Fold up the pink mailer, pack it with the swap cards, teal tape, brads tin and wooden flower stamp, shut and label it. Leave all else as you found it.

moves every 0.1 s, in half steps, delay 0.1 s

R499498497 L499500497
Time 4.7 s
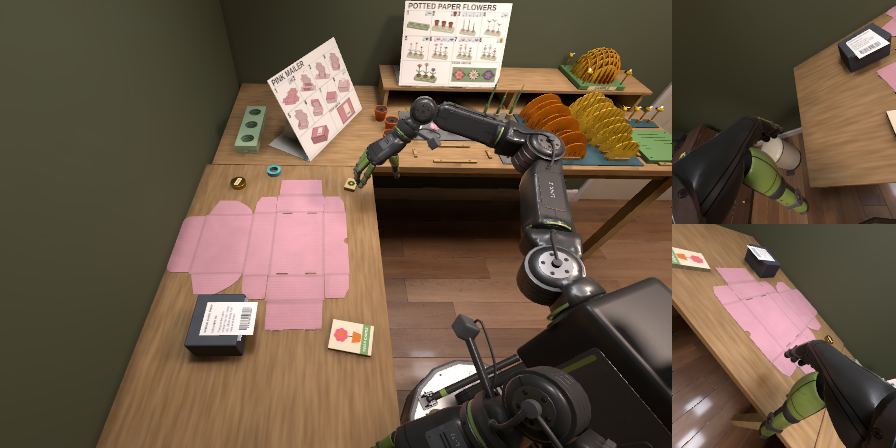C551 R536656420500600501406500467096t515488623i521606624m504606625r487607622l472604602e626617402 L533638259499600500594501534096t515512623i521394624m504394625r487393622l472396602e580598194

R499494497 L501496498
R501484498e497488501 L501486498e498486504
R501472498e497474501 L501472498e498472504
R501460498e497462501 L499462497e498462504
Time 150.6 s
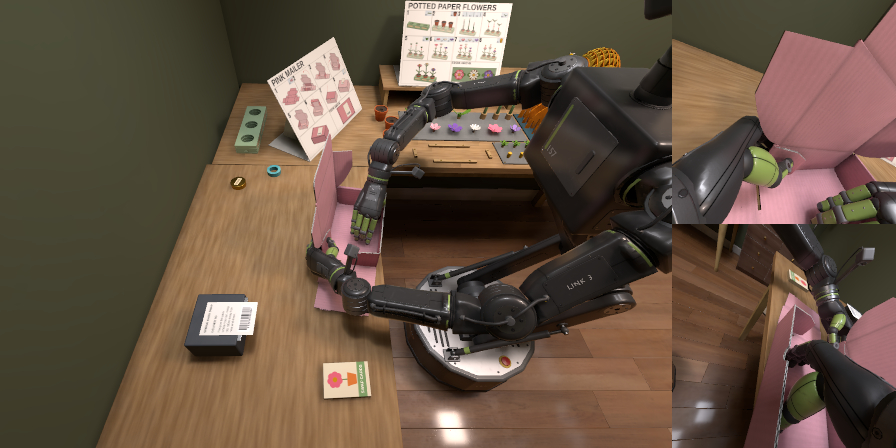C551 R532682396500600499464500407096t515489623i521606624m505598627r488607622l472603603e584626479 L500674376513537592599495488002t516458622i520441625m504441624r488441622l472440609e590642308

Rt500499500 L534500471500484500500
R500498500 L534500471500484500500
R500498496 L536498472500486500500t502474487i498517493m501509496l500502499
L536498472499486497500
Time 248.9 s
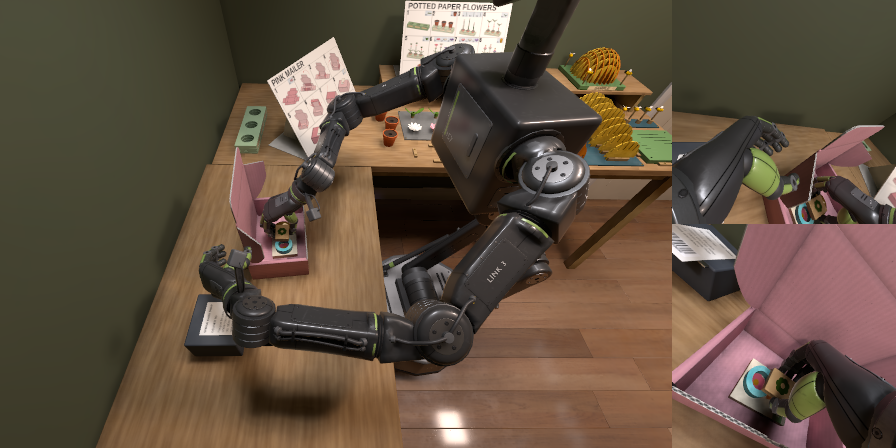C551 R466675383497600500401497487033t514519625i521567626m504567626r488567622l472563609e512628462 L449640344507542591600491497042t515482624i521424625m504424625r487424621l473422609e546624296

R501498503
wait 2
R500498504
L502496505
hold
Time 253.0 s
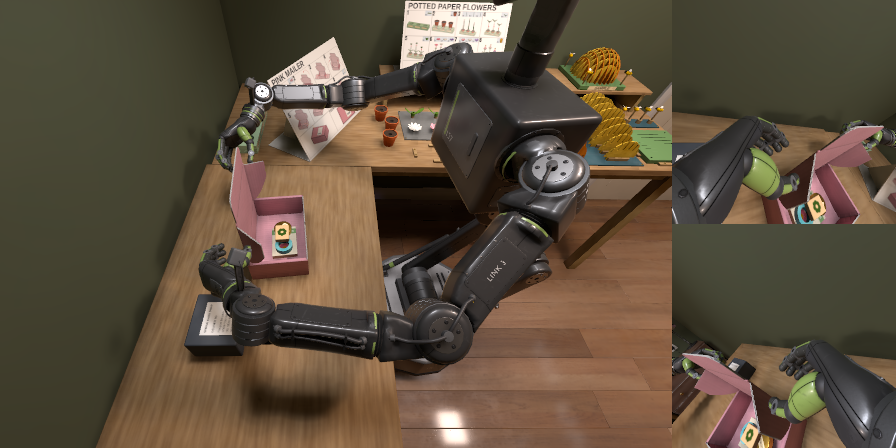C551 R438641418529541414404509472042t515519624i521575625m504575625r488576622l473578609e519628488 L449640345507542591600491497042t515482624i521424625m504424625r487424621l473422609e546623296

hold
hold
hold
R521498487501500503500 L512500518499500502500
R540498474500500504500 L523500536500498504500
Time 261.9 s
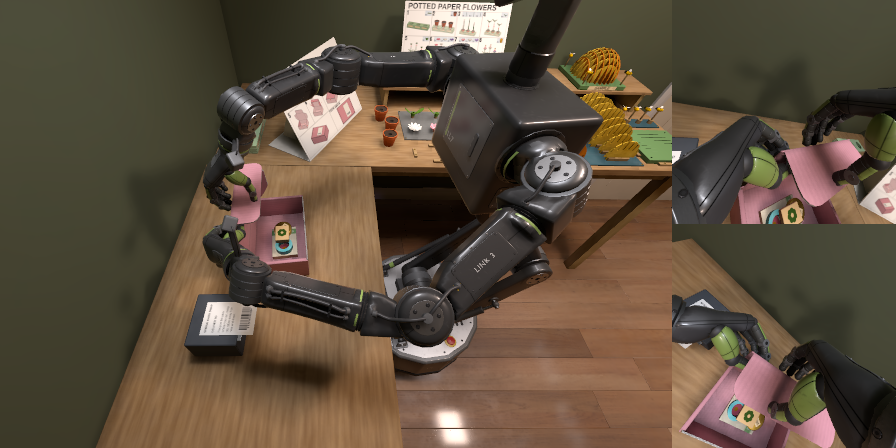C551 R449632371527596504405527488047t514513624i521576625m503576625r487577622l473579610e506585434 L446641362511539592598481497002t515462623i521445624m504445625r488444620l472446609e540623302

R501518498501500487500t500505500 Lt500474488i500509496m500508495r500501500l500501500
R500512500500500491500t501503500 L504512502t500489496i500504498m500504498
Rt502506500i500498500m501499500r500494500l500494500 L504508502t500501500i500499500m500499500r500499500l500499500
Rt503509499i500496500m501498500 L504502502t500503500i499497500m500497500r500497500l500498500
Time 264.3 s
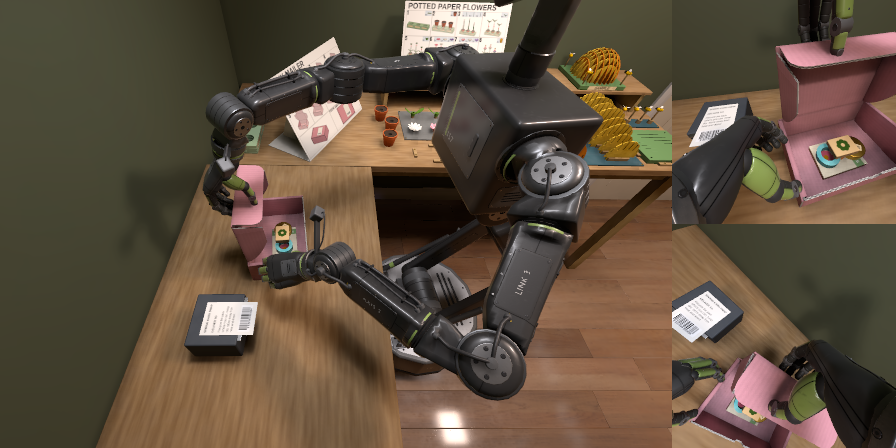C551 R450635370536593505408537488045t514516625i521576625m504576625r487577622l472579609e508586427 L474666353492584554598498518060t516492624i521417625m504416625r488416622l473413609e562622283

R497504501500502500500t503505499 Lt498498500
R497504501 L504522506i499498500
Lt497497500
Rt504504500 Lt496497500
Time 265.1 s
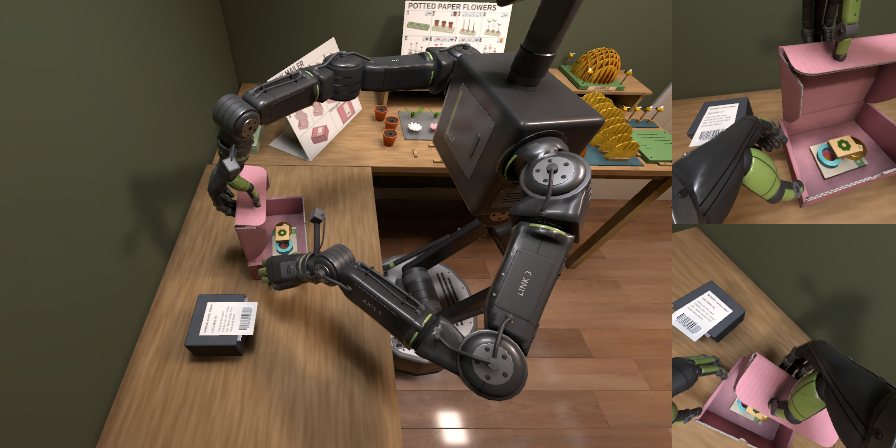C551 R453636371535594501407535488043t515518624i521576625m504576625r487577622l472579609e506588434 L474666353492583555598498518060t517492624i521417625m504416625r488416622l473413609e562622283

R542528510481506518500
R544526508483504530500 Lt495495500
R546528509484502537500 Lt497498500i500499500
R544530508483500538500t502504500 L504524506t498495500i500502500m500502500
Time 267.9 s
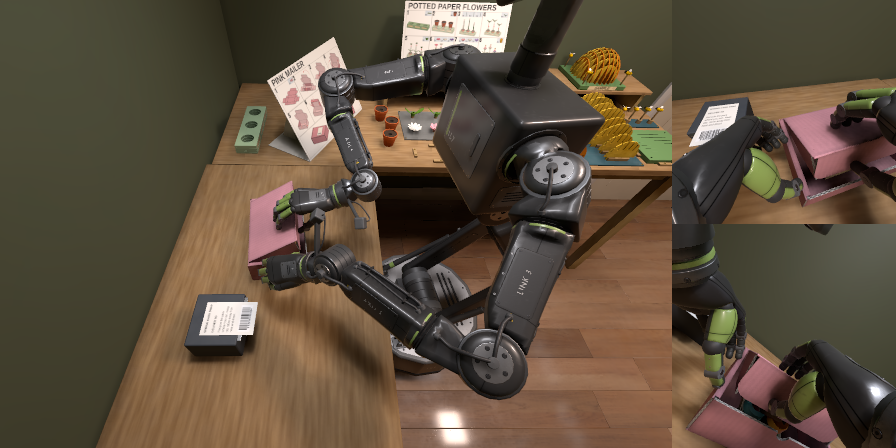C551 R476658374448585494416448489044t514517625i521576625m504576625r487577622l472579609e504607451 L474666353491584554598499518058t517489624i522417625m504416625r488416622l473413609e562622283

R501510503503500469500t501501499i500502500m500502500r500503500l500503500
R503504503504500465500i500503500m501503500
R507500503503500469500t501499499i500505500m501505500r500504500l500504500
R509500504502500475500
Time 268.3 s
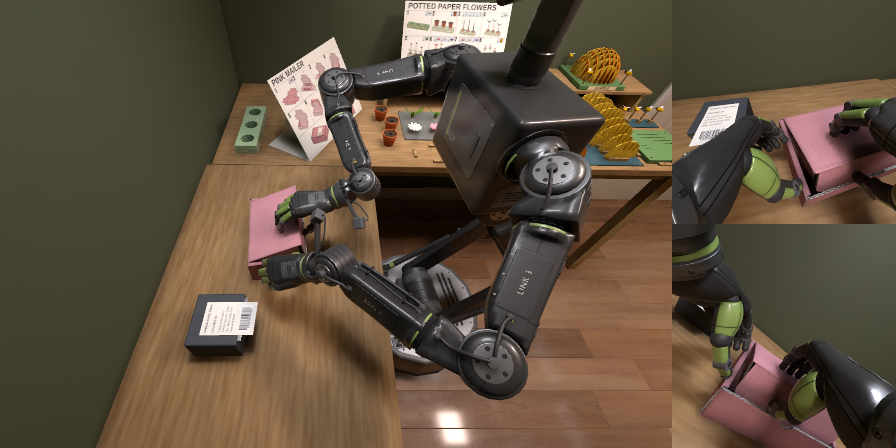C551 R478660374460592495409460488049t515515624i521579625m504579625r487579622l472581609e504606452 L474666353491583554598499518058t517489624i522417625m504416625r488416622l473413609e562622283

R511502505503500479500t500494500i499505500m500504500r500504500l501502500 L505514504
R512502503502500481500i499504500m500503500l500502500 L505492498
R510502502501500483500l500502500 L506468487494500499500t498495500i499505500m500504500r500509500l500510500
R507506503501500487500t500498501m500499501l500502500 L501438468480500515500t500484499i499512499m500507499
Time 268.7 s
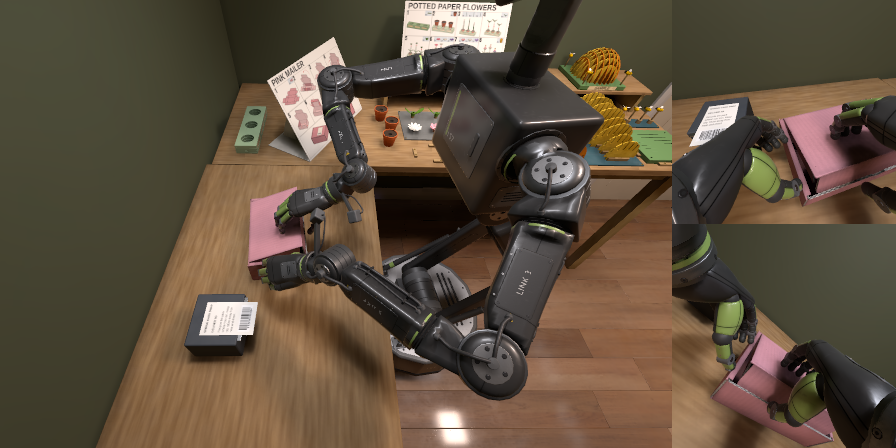C551 R480660374475597497404475488059t515512624i521585625m504586625r487584622l473584609e504605454 L474666353492584554598498518058t516490624i522416625m504416625r488416622l473413609e562622283

R507510503502500490500m500498501 L501424448466500529500t501473495i499517498m500510498
Ri501499500m500497500 L498428434456500535500t500497500i500504500m500506500r500505500l500504500
Ri501498500m500496500 L493440425453502536500t499502501i500502501m500510501r500505500l500505500
Rm500495500 L488456418453502538500t499504502i500501501m500503501r500505500l500505500
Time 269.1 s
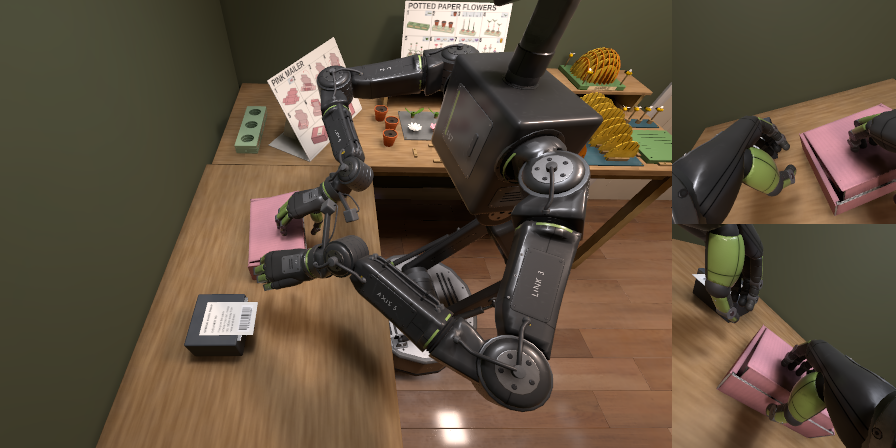C551 R482662374482598498402482487062t515510625i520586625m504588626r487584622l473587609e504606454 L473653342476591534597519516027t516470622i521431624m504426624r488425622l473424609e567616278

Rm500495500 L484474417455502537500t500499501m500504500r500505500l500505500e536486483
Ri500499500m500495499 L484492427461502533500t500498501i500504500m500503500r500504500e532496488
Rm500494499 L485504443469500526500t500495499m500502500
L492506473484500512500t500498500m500502500
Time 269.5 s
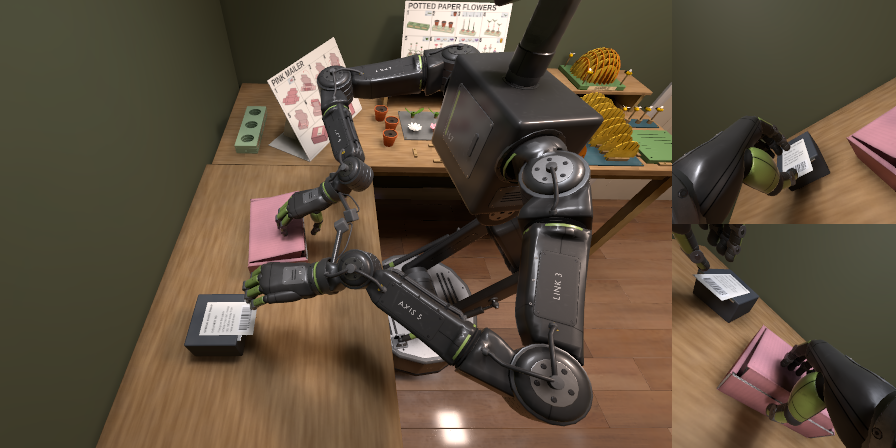C551 R481662374482598498402482487060t515510625i521584625m504585625r487584622l473587609e504606454 L468647321450587503587550503026t515474624i521433625m504432625r488432622l473430609e575613274

Rm500495500 Lt501491498i500504499m500502499
L501496503t500502500i500499500m501500500
Lt500502500i500499500m500500501
Lt499504501m500500501
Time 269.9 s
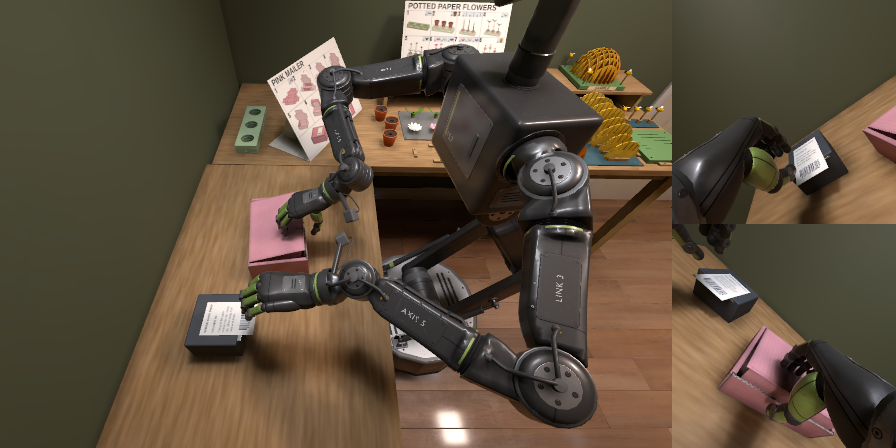C551 R481662374482598498402482487059t515510625i521584625m504583625r487584622l473587609e504606454 L467648319448585499585553501019t516469623i521436625m504434625r488433622l473431609e576614274

R501500503 L499498502
L499498502499500502500
hold
hold
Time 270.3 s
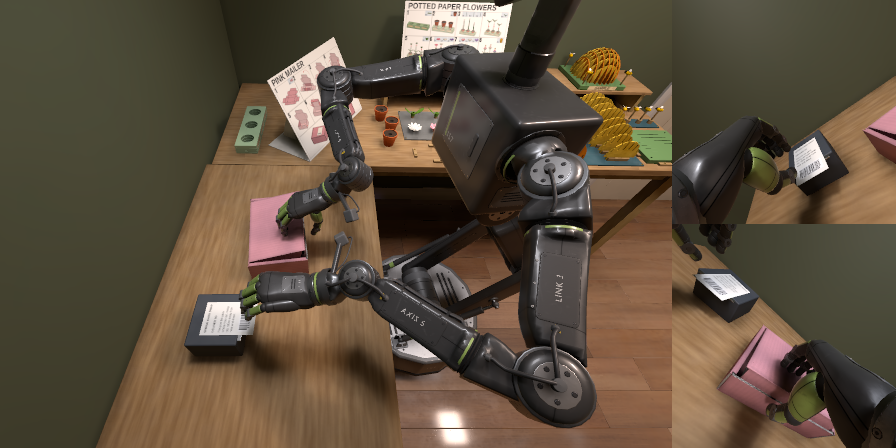C551 R481662374482598498402482487059t515510625i521584625m504583625r487584622l473587609e504606454 L467647319447585499585553501024t515473624i521434625m504434626r488433622l473431609e576614274

R503500503m500498500
hold
L500498504
R501500503
Rm500498500
Rm500499500 L501498503
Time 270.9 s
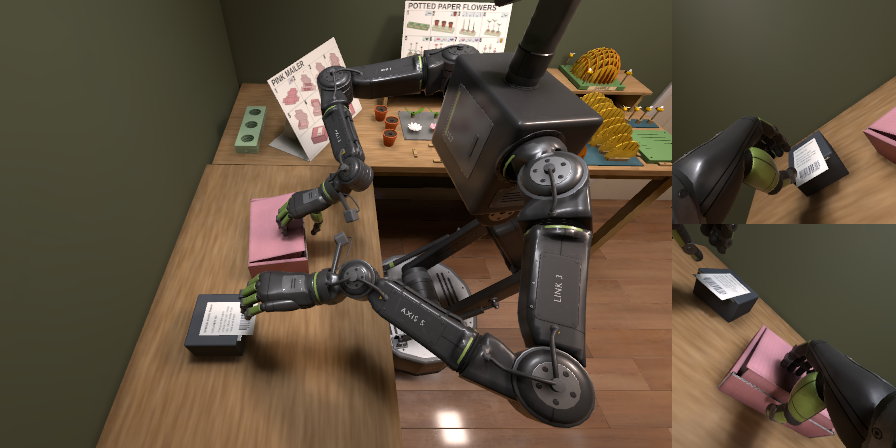C551 R481662374482598498402482487059t515510625i521584625m504583625r487584622l473587609e504606454 L467648319447585499585553501024t515473624i521434625m504434626r488433622l473431609e575614274

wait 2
Re503516503
R502500501e508542506
Rm499500500e514560508
R502498501e517562505
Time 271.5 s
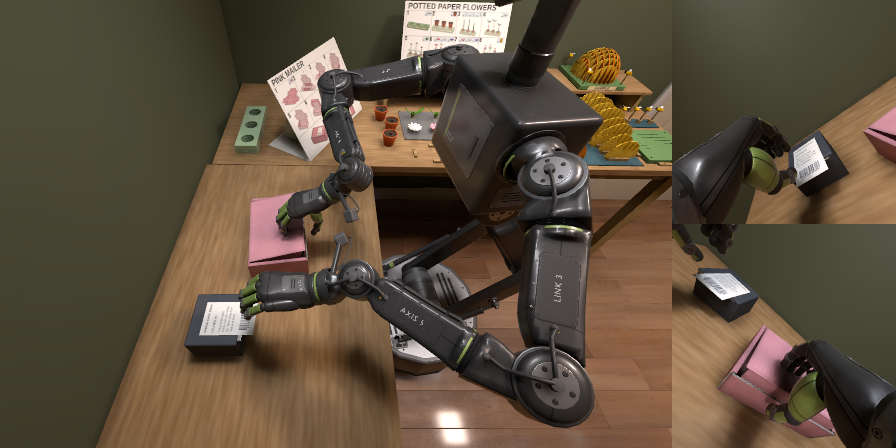C551 R481662374482598498402482488059t515510625i521584625m504583625r487584622l473587609e505613455 L467648319447585499585553501024t515473624i521434625m504434626r488433622l473431609e575614274

R503498499e522564501
R503498499498498499500m501500500e523562501
Rm501501500e517542501
R503498503500500500500
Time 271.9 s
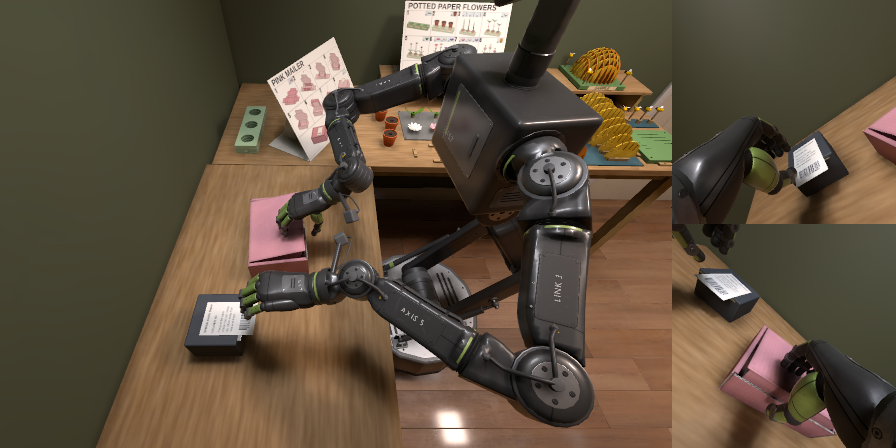C551 R481662374483599498402483487059t515510625i521584625m503583625r487584622l473587609e509623456 L467648319447585499585553501024t515473624i521434625m504434626r488433622l473431609e575614274

R501498503
hold
hold
R504508506499498506500 L513518501499500517500
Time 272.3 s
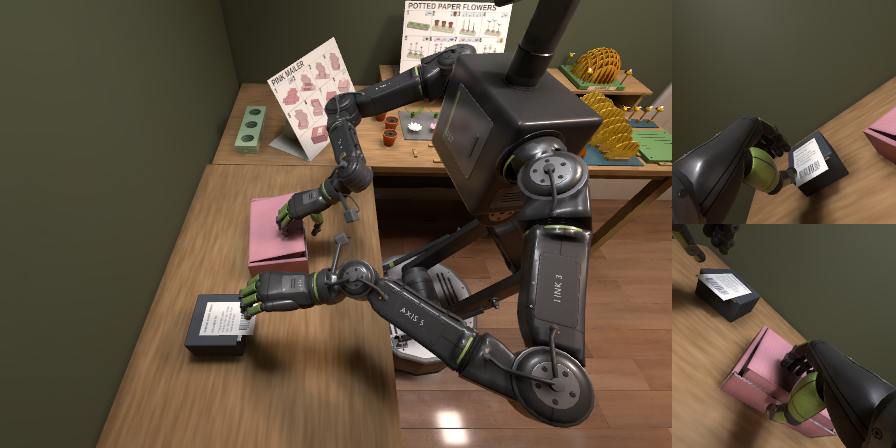C551 R481662374483599498402483487059t515510625i521584625m504584625r487584622l473587609e510625456 L467648319447585499585553501024t515473624i521434625m504434626r488433622l473431609e575614274

R505518509498496510500 L522540501501500533500
R508526508498498510500 L525552502500500539500
R507526505497500512500 L519548506499500541500e547588532
R505524502498500510500 L507550505498500539500e544598545
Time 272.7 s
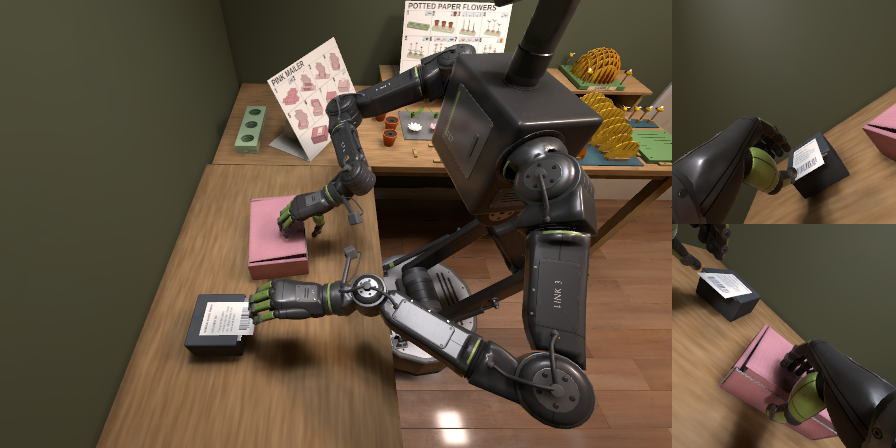C551 R482665375477597497404477486059t515510625i521584625m504585625r487584622l473587609e511627458 L469654319432573499573568501024t515473624i521434625m504434626r488433622l473431609e582623276

R503522503 L493550501499500537500
R503516503m499498500 L478544501500500526500
L462534503499500513500
R500498504501498498500t500511499i500488500m500488500r500488500l500487500 L455520502
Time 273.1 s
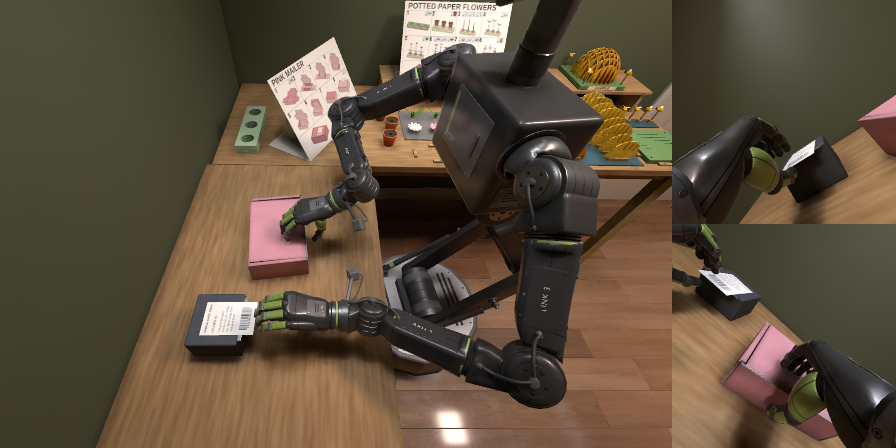C551 R482669375472596496405471486060t515510625i521584625m504586625r487584622l473587609e512629458 L467664319416554499554584501024t515473624i521434625m504434626r488433622l473431609e588642287

R499478508502494496500 L460510502
R494466519505480493500t500511500i500488500m500488500r500489500l500489500 L473502501t500495500i500504500m500506499r500505500l499505500
R484464537508460492500t500501500i500499500m500501500r500497500l500498500 L490496502
R476472550508446491500t501507499i500497499m500499500r500497500l500498500e492442603 Lt500495500i500504500m500505500r500505500l500505500
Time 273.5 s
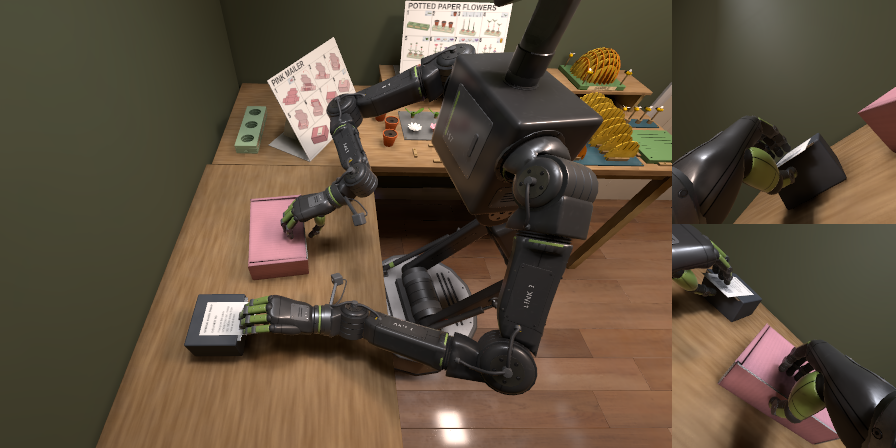C551 R481665377474596496406474479038t515520624i521573625m504574625r487572622l473574609e511627462 L458667319415553499553585501021t515472624i521435625m504435625r488434622l473432609e581646292

R471474555507440488500t500503500i500497500m500495500e498432604 Lt500496500i500504500m500504500r500505500l500505500
R468474554509438489500m500495500r500499500 Lt500496500i500504500m500504500r500505500l500505500
R466474553508438491500t500499500i500501500m500501500 Lt500496500i500504500m500505500r500506500l500505500
R465476550507442490500t500508498i500496499m500499499 Lt500496500i500504500m500504500r500506500l500505500
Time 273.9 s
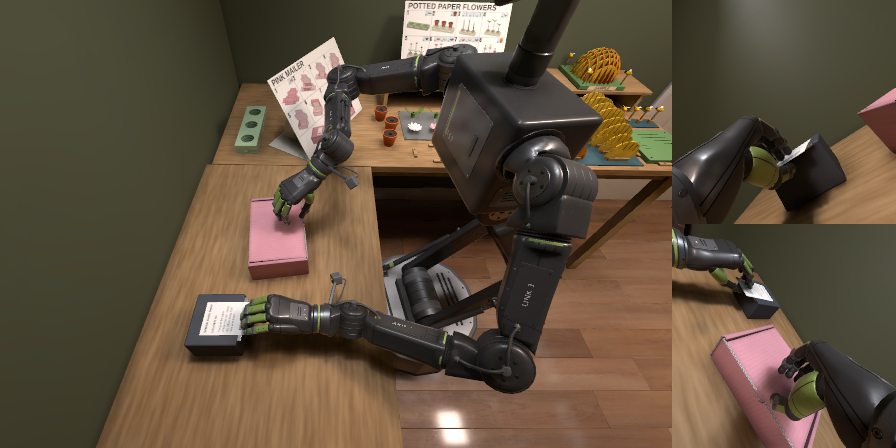C551 R476660387483598494422483440031t515524624i521570625m504571625r487570622l473572609e510614482 L459667319415553499553585501009t515465624i521440625m504442625r488441622l472439609e581646292

R465478546507446490500t500499500i500501500m500501500 Lt500496500i500504500m500505500r500506500l500505500
R462478542506448492500t500504500i500498500m500498500 Lt500496500i500504500m499500500l500505500
R461480540508448492500t501507499i500496500m500497500 Lt500495500i500505500
R461482540508448492500t501511498i500494499 Lt500497499i500502500m500502499l500504500
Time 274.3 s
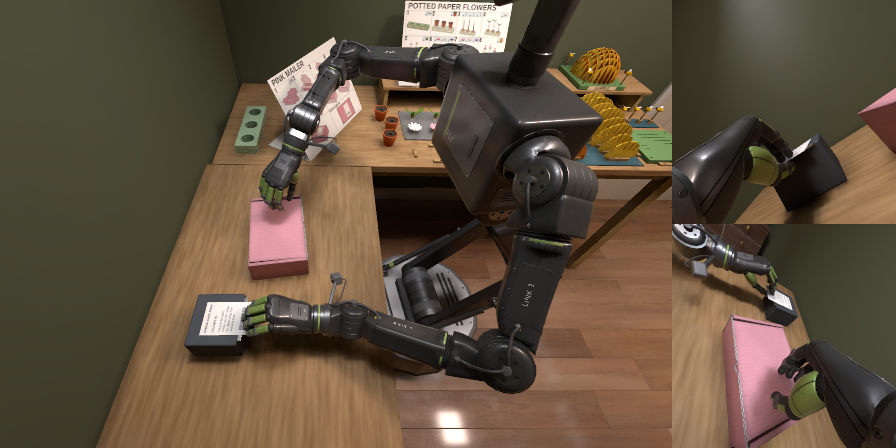C551 R468656397492600495452491413029t515526624i521569625m504571625r487570622l473572609e512602491 L459667319415553499553585501003t515463625i521445625m504445626r488447622l472445609e581646292

R458486536508446492500t499495501i500502501m500499501 Lt501489496i500504498m501505498r500503499
R456488535508442492500t499491502m500501501 Lt502481493i499509496m501506498r500504498
R471490522505458493500i500504501 L502490501t502478491i499511495m501507497r500504498
R490494509502482496500 L504478502t502481492r501505498
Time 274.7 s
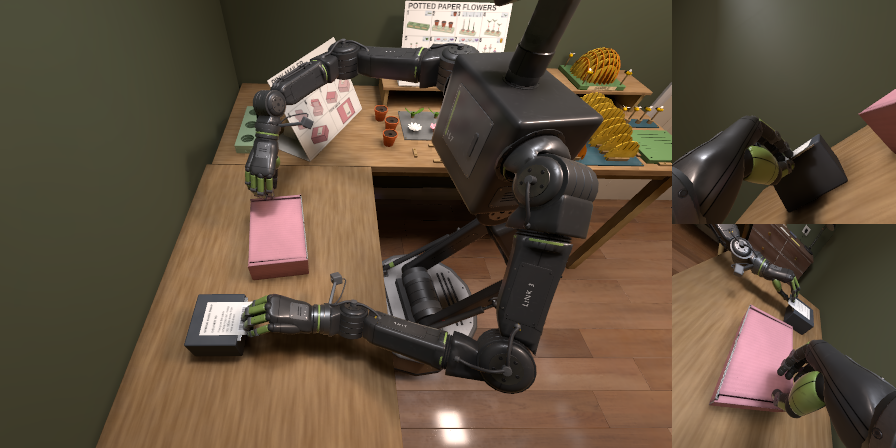C551 R459654406499600499489499401026t515528624i521568626m504569625r487570622l473572609e509602486 L459666319415553499553585501000t515460624i521446625m504445625r487448622l472449609e581646291

L506468501i499511495m500507497
L511462500i499511495r501505498
L515456500i499512495
L519450502r500501500
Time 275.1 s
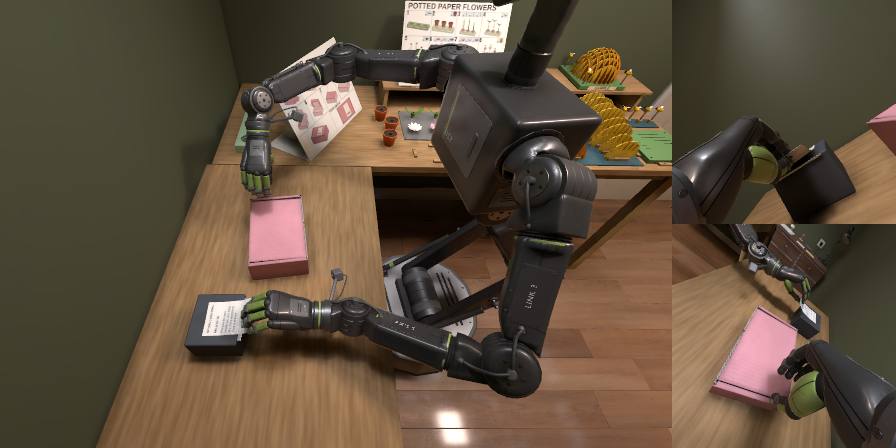C551 R458653407501600500497500400029t515525625i521569626m504569626r487570622l473572609e508602484 L460660319415553499553585501000t515456623i520446625m504447625r488452620l472449609e583643288

R502500501 L521444503t502485494m501507497
L523444501
L523444501e508460471
L523444501
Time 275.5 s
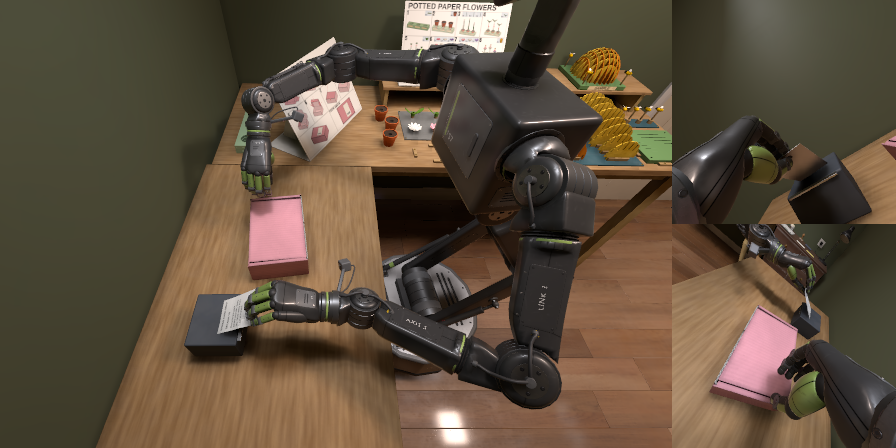C551 R458653407501600500497500400029t515525625i521569626m504569626r487570622l473572609e508602484 L464650319415553499553585501000t515457623i520446625m504447625r488452621l472449609e585638284

L517462501
L508484501
hold
hold
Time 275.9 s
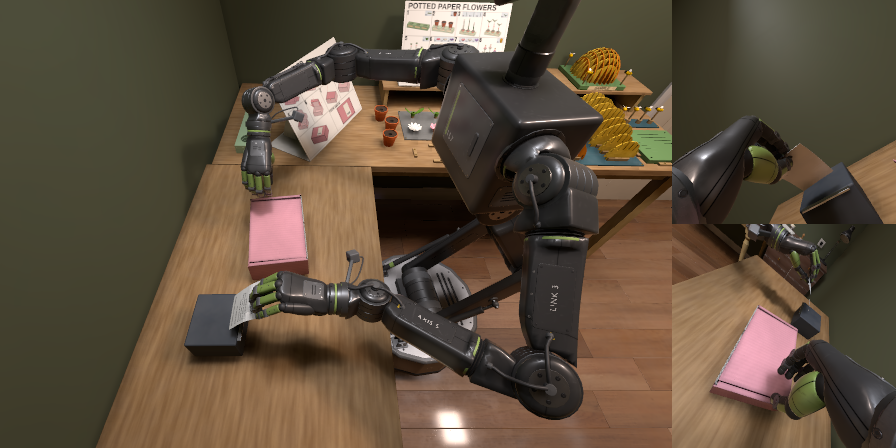C551 R458653407501600500497500400029t515525625i521569626m504569626r487570622l473572609e508602484 L467643319415553499553585501000t515457623i520446625m504447625r488452621l472449609e586632280

hold
hold
L513494545500498500500
L524492589500496500500
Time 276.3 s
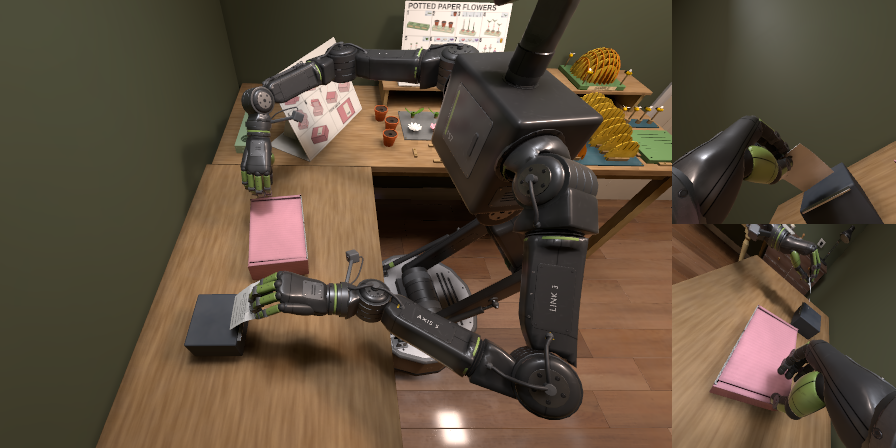C551 R458653407501600500497500400029t515525625i521569626m504569626r487570622l473572609e508602484 L467643319415553499553585501000t515457623i520446625m504447625r488452621l472449609e586632280

L528490611500494500500e464544537
L527490608500494500500e460548546
L525492607500494500500e458554556
L525492607500494500500e457556568
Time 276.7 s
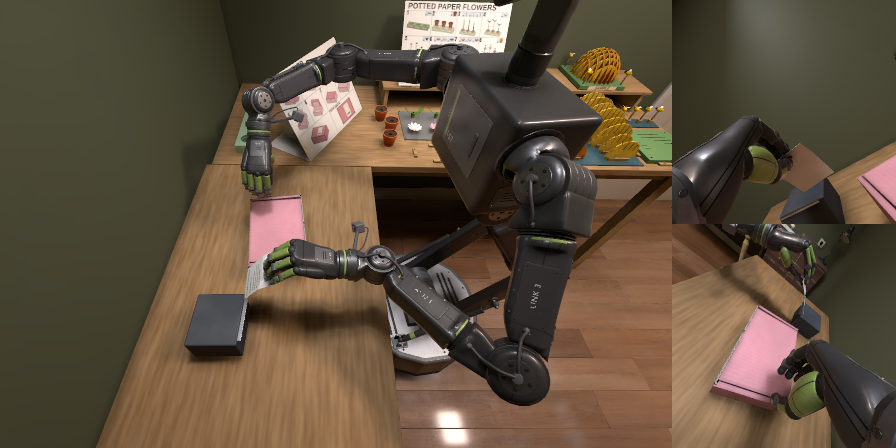C551 R458653407501600500497500400029t515525625i521569626m504569626r487570622l473572609e508602484 L473641342415553495553585503000t515457623i520446625m504447625r488452621l472449609e578644290

L523492606498494499500e457556579
L521494607500494500500e459554589
L512500608500494500500e457550597
L504504606500494500500e460542602
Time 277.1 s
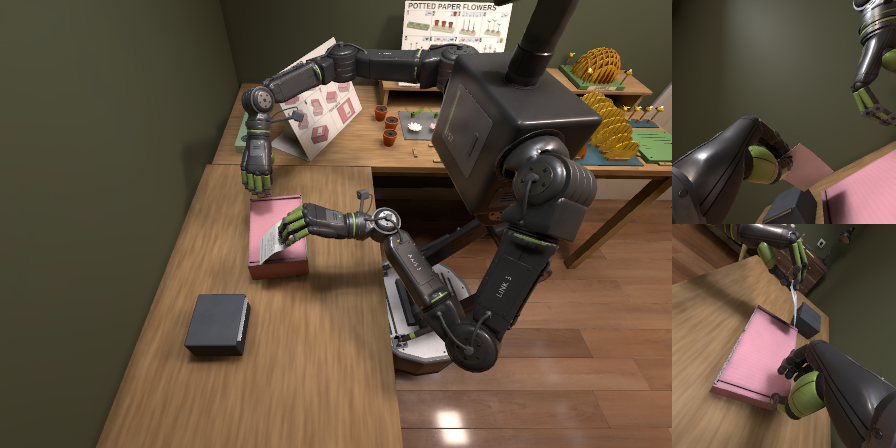C551 R458653407501600500497500400029t515525625i521569626m504569626r487570622l473572609e508602484 L477640362416553491553585505000t515457623i520446625m504447625r488452621l472449609e571653304

L494508598500494500500e461530599
L485514583500496500500
L474522550500498500500
L471528516t502486494m501508496r500501500
